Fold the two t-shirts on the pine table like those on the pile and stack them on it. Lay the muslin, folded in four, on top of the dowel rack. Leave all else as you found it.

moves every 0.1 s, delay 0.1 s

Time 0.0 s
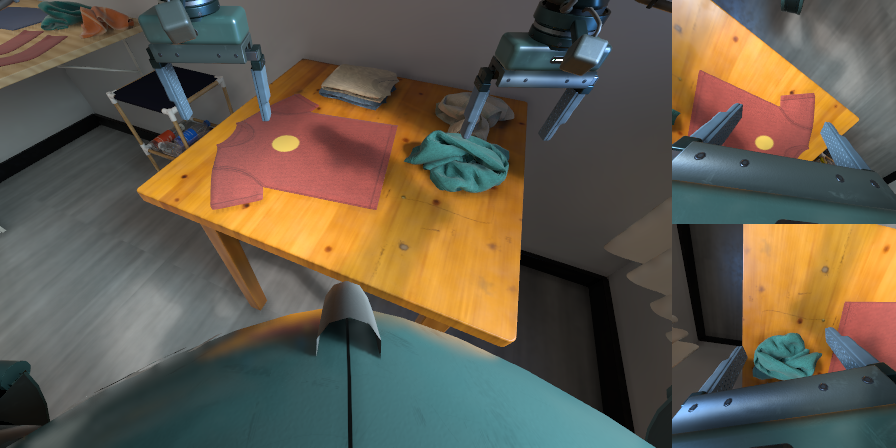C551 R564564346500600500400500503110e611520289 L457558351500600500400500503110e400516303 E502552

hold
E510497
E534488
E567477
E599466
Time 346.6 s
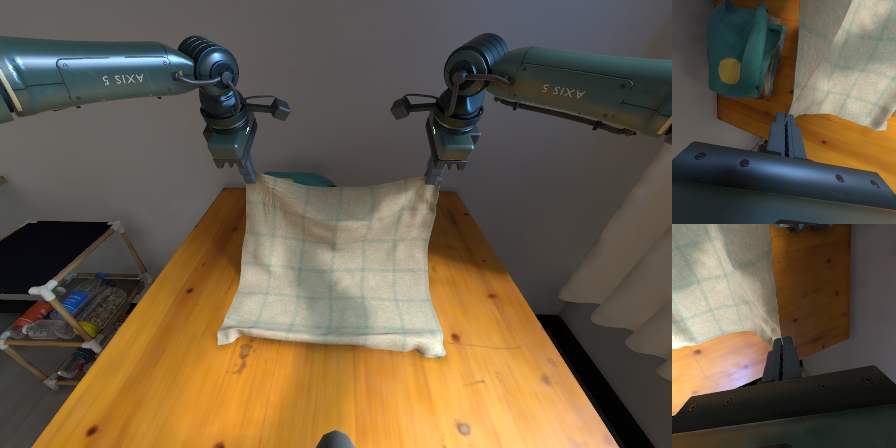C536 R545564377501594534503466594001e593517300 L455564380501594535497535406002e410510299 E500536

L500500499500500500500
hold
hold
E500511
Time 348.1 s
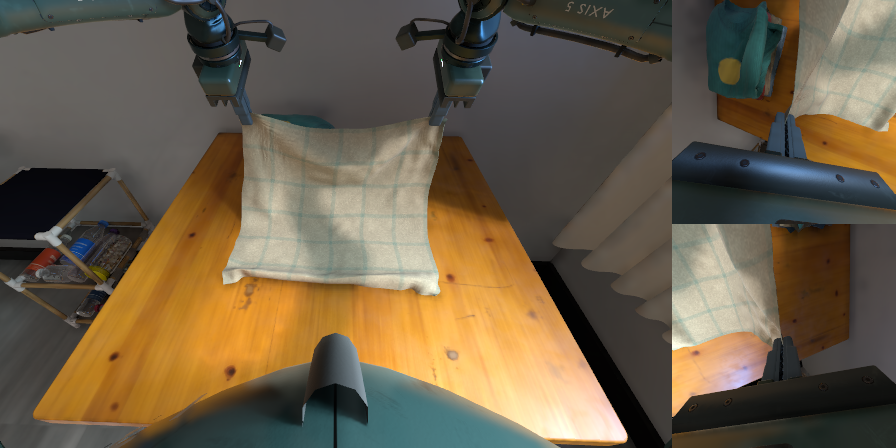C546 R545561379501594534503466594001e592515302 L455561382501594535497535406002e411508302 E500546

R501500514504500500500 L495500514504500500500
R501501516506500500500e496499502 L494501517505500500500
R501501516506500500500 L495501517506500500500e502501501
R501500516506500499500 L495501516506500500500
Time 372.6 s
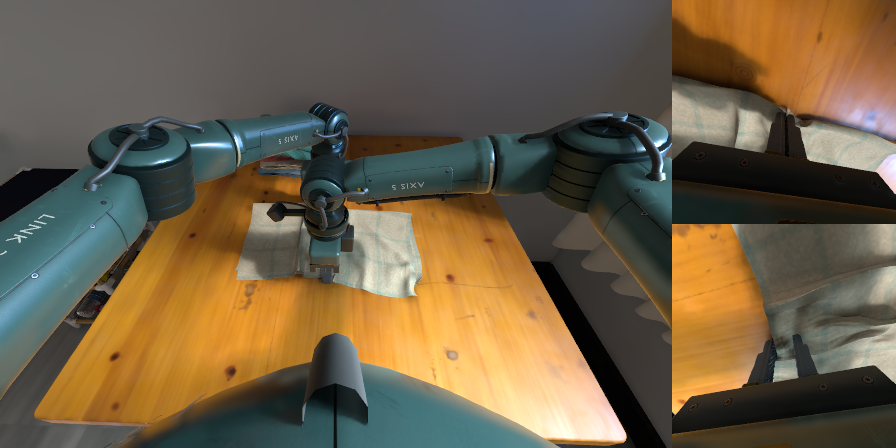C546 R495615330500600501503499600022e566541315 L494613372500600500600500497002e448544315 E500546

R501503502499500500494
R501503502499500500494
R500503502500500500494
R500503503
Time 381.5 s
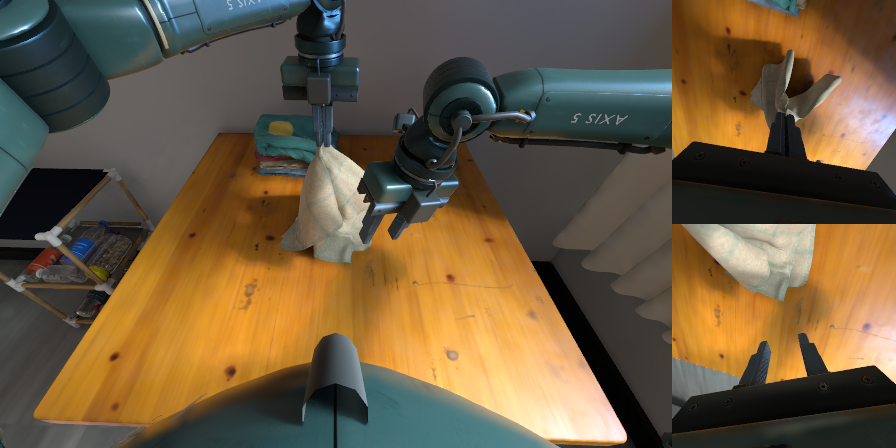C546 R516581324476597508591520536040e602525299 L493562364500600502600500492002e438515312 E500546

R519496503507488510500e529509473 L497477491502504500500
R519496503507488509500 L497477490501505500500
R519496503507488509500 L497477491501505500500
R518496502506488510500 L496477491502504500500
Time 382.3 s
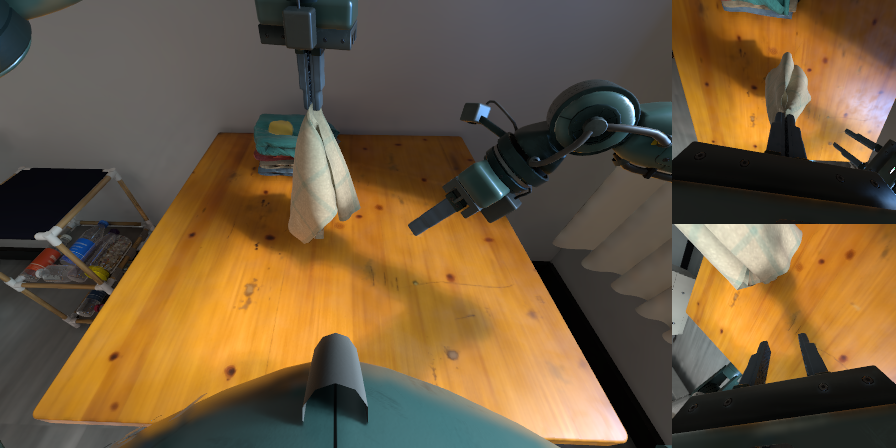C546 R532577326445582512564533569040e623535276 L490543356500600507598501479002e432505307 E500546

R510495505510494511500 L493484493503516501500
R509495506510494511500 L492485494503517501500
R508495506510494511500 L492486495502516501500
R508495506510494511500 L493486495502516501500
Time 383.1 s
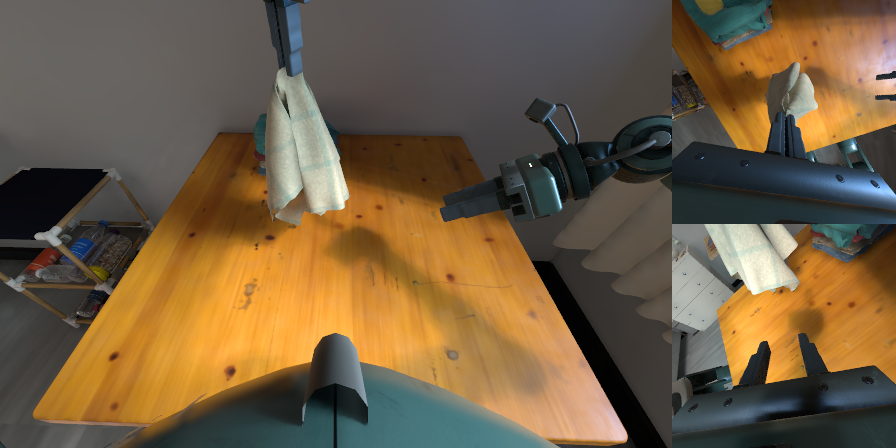C546 R540572331419555519539527588040e630541261 L484529350502599514577508436002e424501303 E500546

R506495505510495511500 L494488495503516501500
R505496504509496510500 L494490496503517502500
R503496504508497509500 L494493497502517502500
R501496504508498509500 L495494497502516502500
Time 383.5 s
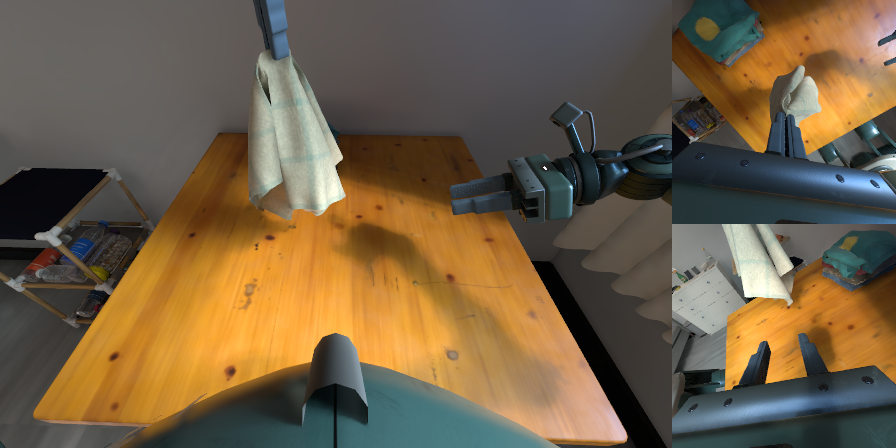C546 R543570333410539519528518594040e631543258 L481524348504598518558512420002e420499301 E500546

R500497503507499509500 L496495498503516502500
R500497503507499509500 L496496498503516502500
R500497503507499509500 L495496498502516502500
R500497503507499509500 L495496498502516502500e493497495
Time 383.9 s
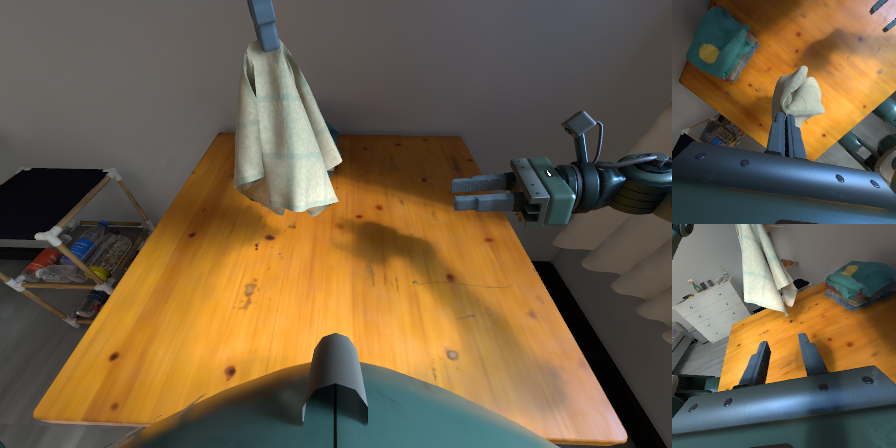C546 R543569335405524521524512596040e630545258 L479522347505598520537517409002e417499300 E500546

R500497503507499509500 L496496498503517502500e492493492
R500496503507499509500 L496496498503517502500e492495493
R500496503507499509500 L496496498503516501500
R500497503506499508500 L496496499502515501500
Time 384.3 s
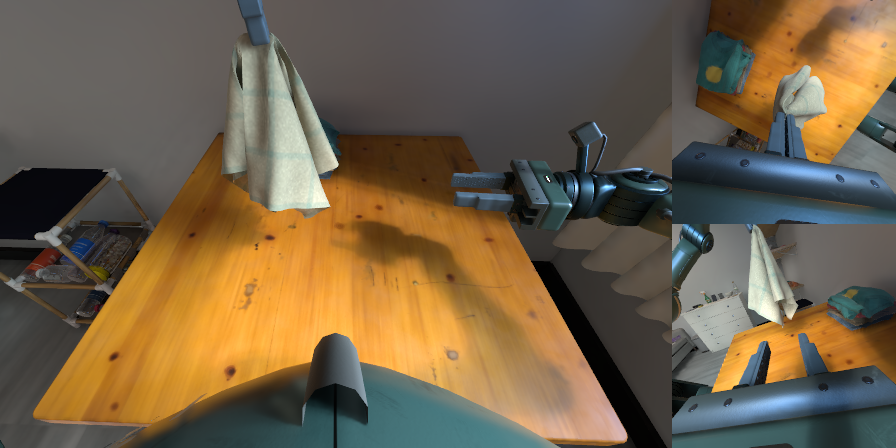C546 R543567336403509521522504598040e630548259 L477520346508597523512522403002e414497298 E500546

R500498502504499505500 L497497499501510501500
hold
hold
hold
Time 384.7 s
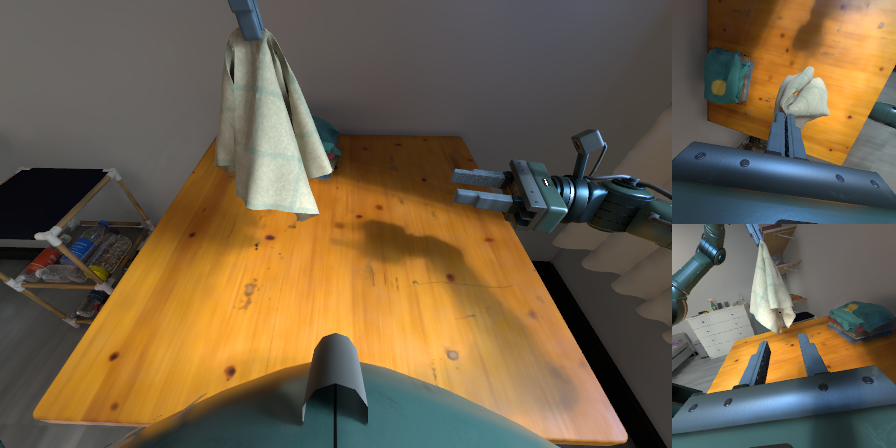C546 R543567337402500520520500598040e629550260 L476519346510597523497524403002e412498297 E500546

E500495
E500477
E500455
E500443
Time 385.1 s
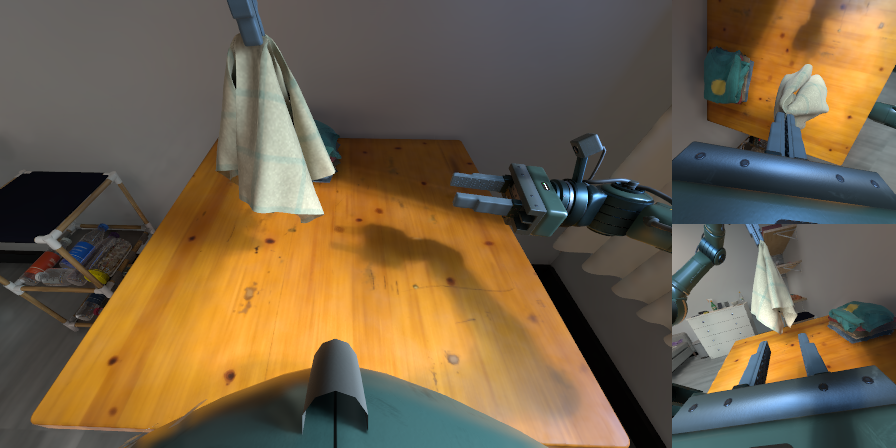C544 R543567337402500520520500598040e629551260 L476520346510597523498524403002e412498297 E500544

E500453
hold
hold
hold
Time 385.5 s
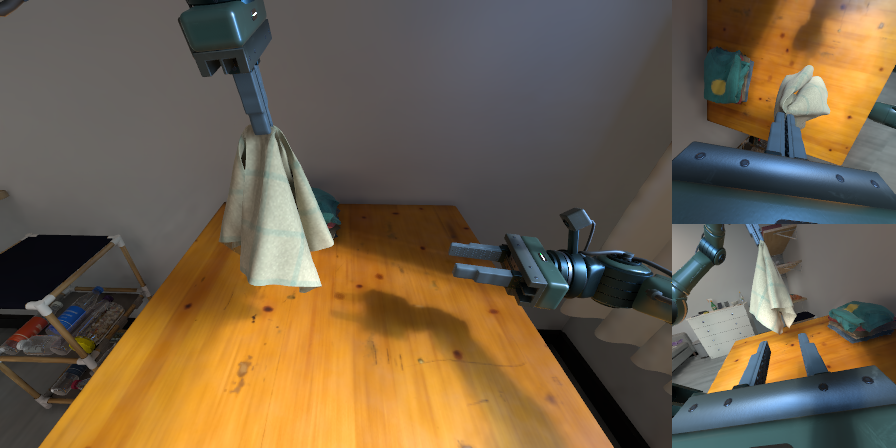C532 R543571335402500520520500598040e629555258 L476523343510597523498524403002e412502295 E500533

hold
hold
hold
hold
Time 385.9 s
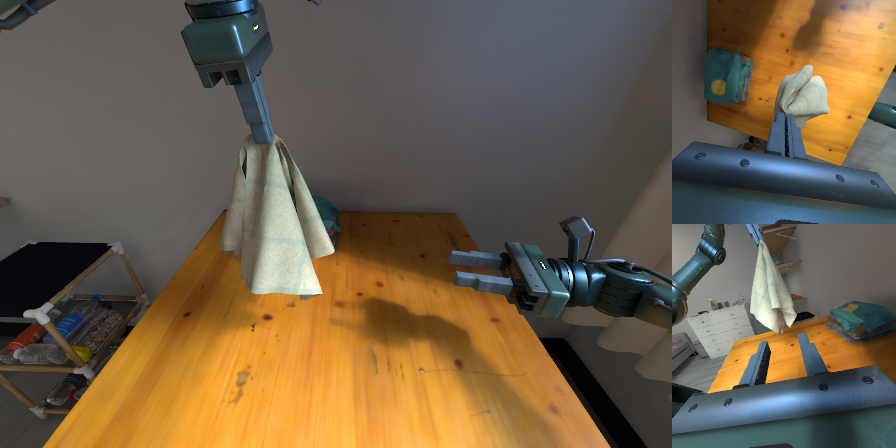C532 R543571335402500520520500598040e629555258 L476524343510597523498524403002e412502294 E500532

hold
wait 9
R497499500500500500510 L501500500500494499500
R494498500 L501500500499487498500
R493497500 L501500500499485497500
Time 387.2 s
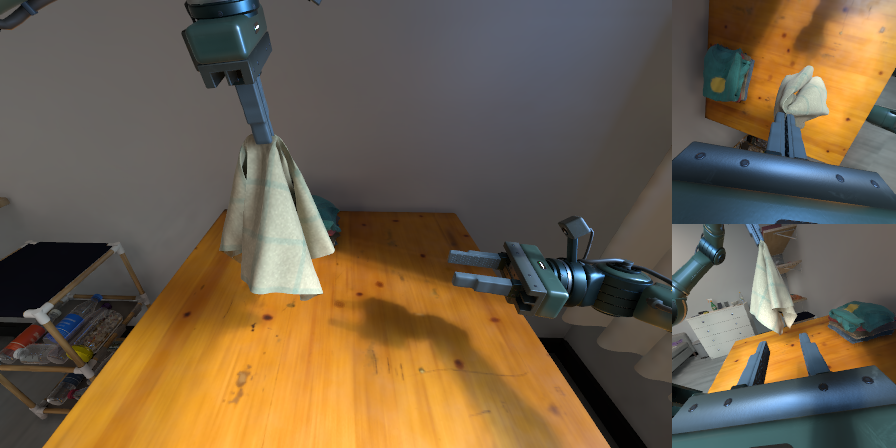C532 R542571335402500520520500598047e629555258 L476524343510597524504523403002e412502294 E500532

R493497500 L501500500499484497500
R493497501 L501500500499484497500
R493498501 L501500500499485498500
R493498500 L501500500499485498500
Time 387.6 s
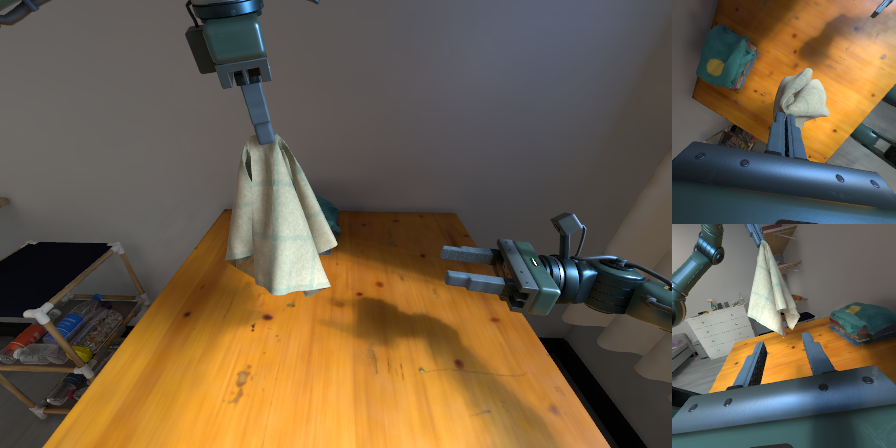C532 R539570335402500520520500598050e629555259 L476524343508597524528521406002e413501294 E500532

R493497500 L501500500499485497500
R493497500e499497504 L501500500499485497500
R493498500 L501500500499485497500
R493498500 L501500500499485497500
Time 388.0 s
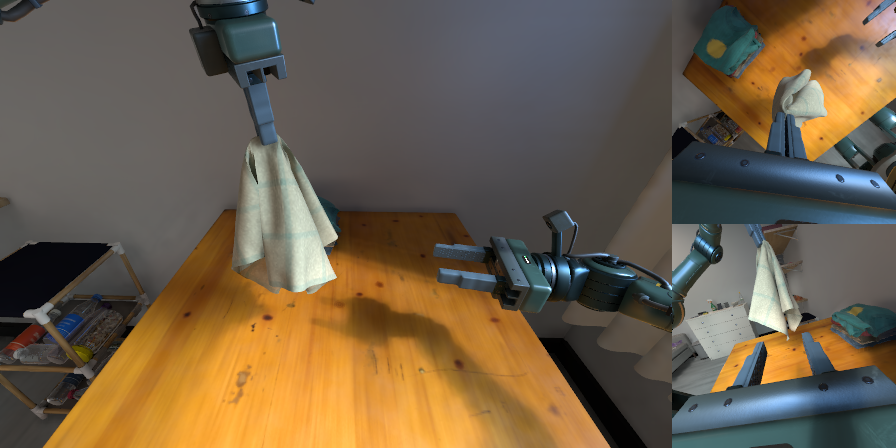C532 R536569335402500520520500598050e628555261 L477524343506597524549518415002e414500294 E500532

R493498501 L501500500499485497500
R493497501 L501500500498485497500
R493497500 L501500499498484497500
R494497500 L501500499499484498500
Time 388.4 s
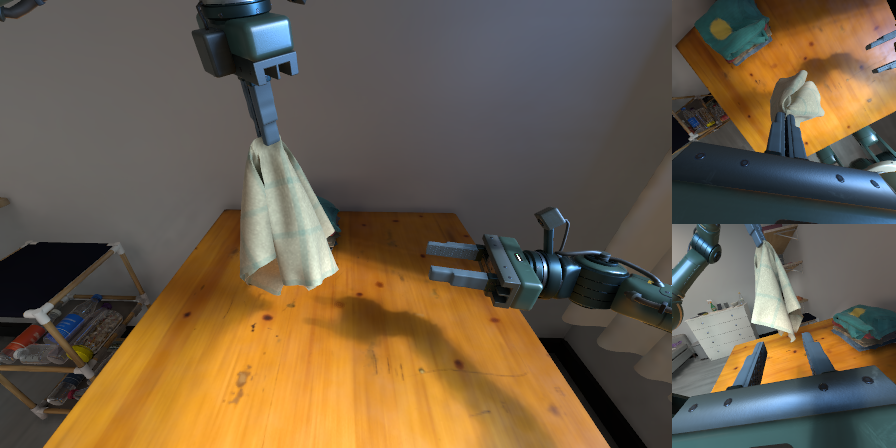C532 R533568335402500520520500598050e628556262 L477524343506597523568513428002e415499294 E500532

R494498500 L500500500499485498500
R494498500 L500500500499485498500
R494498500 L500499500499485497500
R494497500 L501499499499485497500
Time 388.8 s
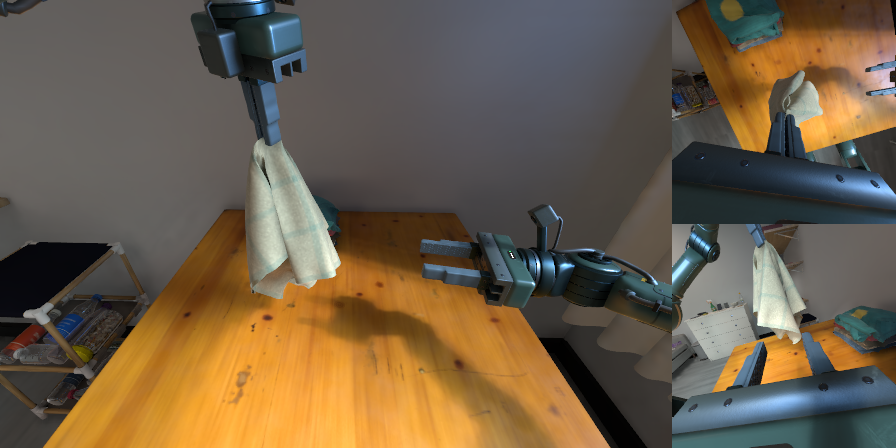C532 R530567335402500520520500598050e627556263 L477524343503597523583510446002e416498293 E500532

R493498500 L501500499499485498500
R493498500 L501500500499485498500e503494496
R494498500 L501500500499485498500
R494497500 L500500499499485497500
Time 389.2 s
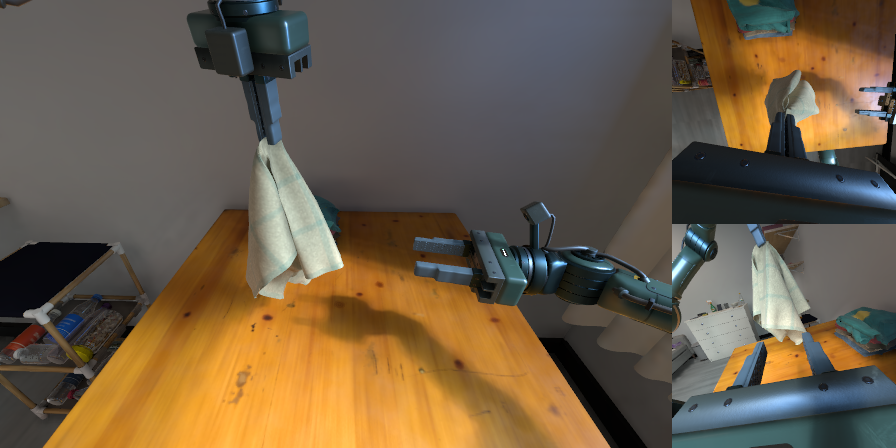C532 R527566335402500520520500598050e626556265 L477524343502598522594506466002e417497292 E500532

R494498501 L500500499499485497500
R494498501 L500500500499484498500
R494498500 L501500500499485498500
L501500500500491499500
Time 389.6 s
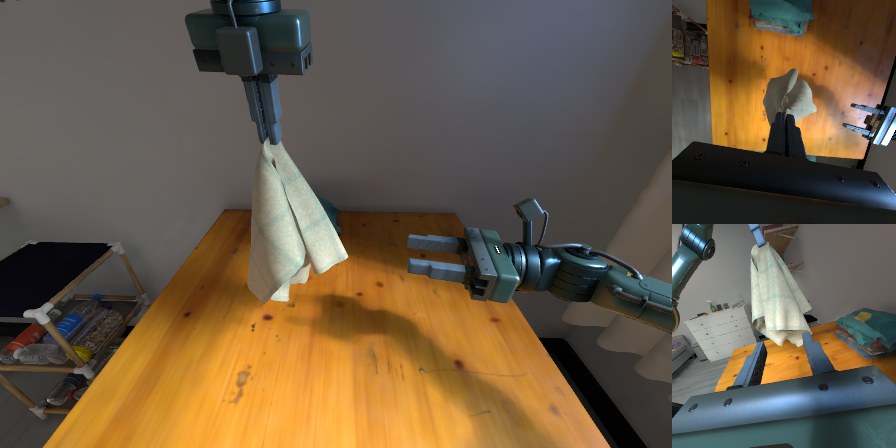C532 R525565336402500520520500598050e626556266 L478524343501598521599502489002e418495292 E500532

hold
R500500500 L500500500500500500500
hold
hold
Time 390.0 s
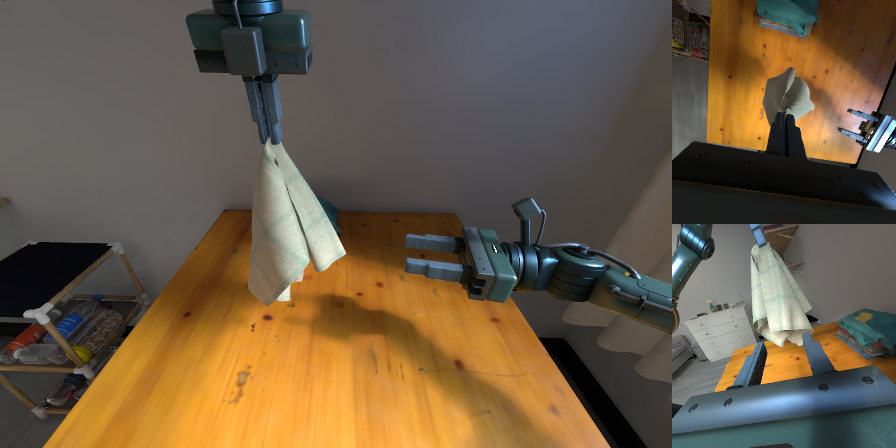C532 R524564335402500520520500598050e626557267 L478524343501598521600501494002e418495292 E500532

hold
hold
hold
hold
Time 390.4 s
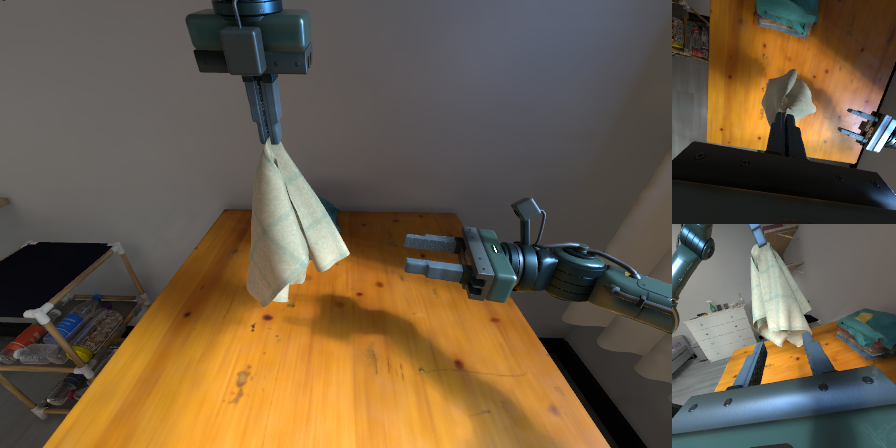C532 R524564335402500520520500598050e626557267 L478524343501598521600501493002e418495292 E500532

hold
hold
hold
hold
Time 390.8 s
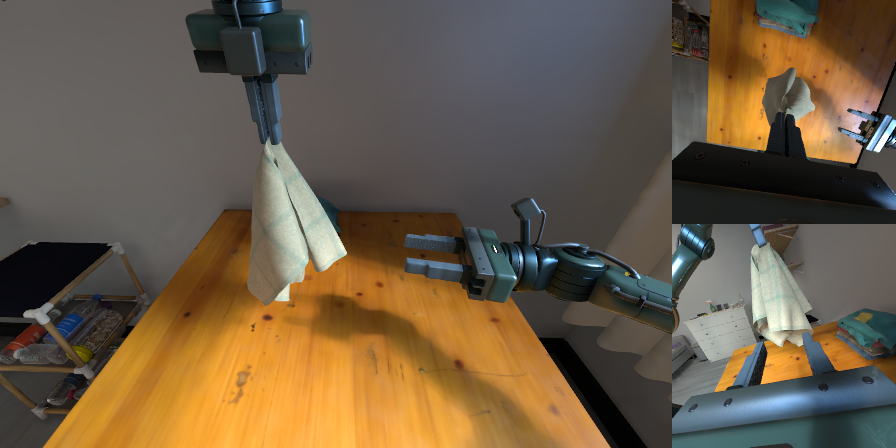C532 R524564335402500520520500598050e626557267 L478524343501598521600501493002e418495292 E500532

hold
hold
hold
hold
hold
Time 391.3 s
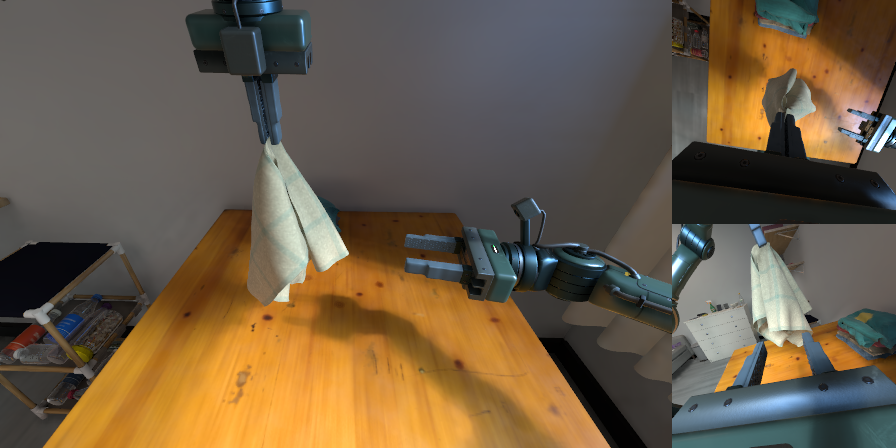C532 R524564335402500520520500598050e626557267 L478524343501598521600501493002e418495292 E500532

hold
R499500499500500500494 L500498500
R493504492501502502500 L500493500
R486508484501505504494 L500487499
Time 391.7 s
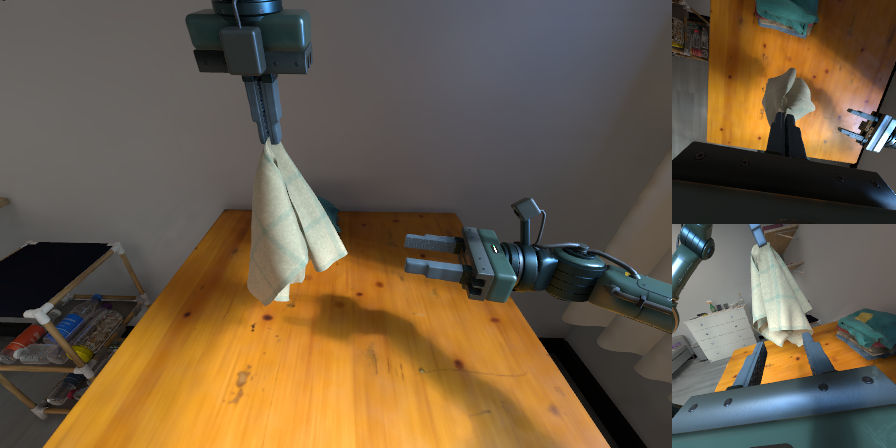C532 R524564335402500520520500598046e626557267 L478524343501598521600501493002e419495292 E500532

R483509480501506504494 L500483499
R483509480501505504494 L500483500
R483510481501505505494 L500484500
R482509482501505505495 L500484500
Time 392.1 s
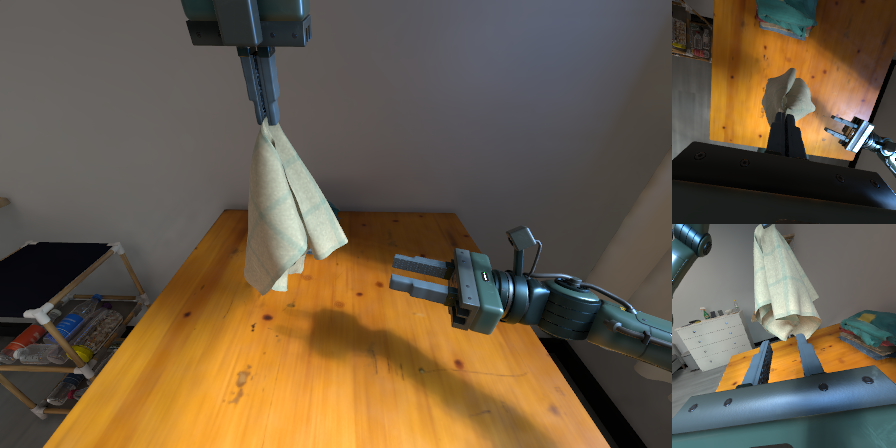C532 R517568328404494527527500596034e626562263 L478517343501598521600501493002e421493291 E500532

R479505486502505504500 L501484500e509491494
R476501491502505504500 L500484500e510488491
R474497496501505504500 L500486500e509490493
R473495500501505504500 L500487500
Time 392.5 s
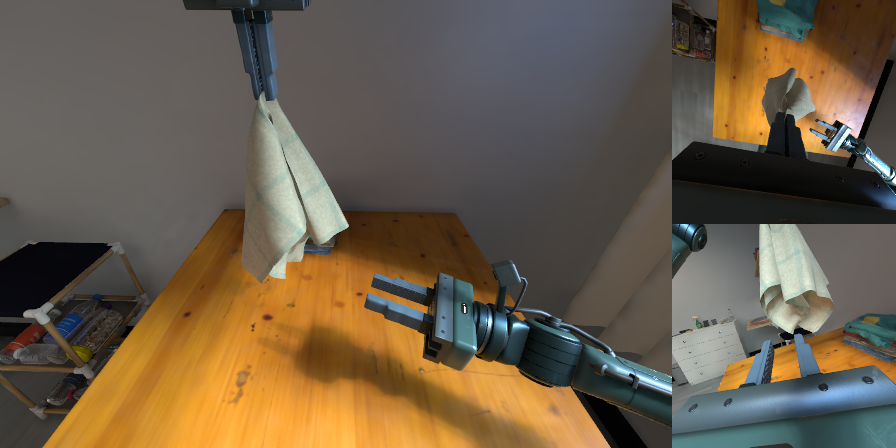C532 R508570321407487534535500594029e622574261 L478510343501598521600501493002e425489288 E500532

R472494503502505503500 L500488500
R472493503502505503500 L500488500e508493495
R472493503501505503500 L500488500e509492494
R472493502501504503500 L500487500e510493495
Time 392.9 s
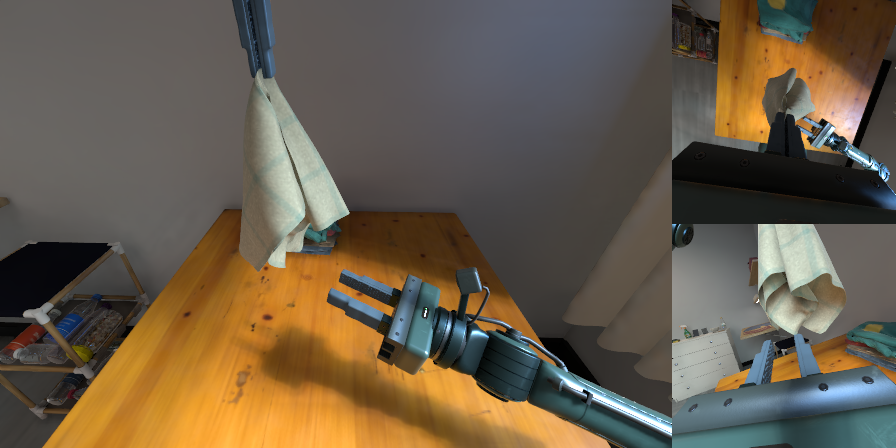C532 R496568322411482541541499591029e611588265 L478505343501598521600501493002e428486287 E500532

R473494503501504503500 L500488500e510495497
R475494503501504503500 L500489500e509497498
R484496502501503502500 L500493500e506498499
hold
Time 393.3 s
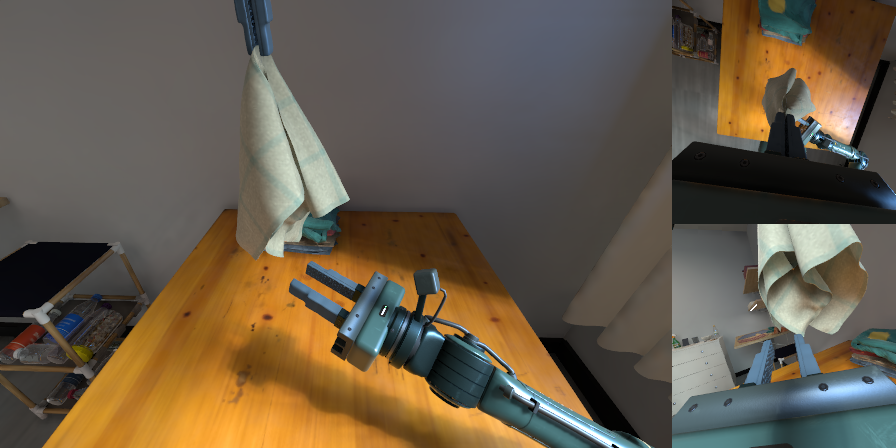C532 R484565323414477546547500588029e597600268 L478499343501598521600501494002e432484285 E500532

hold
hold
hold
hold
hold
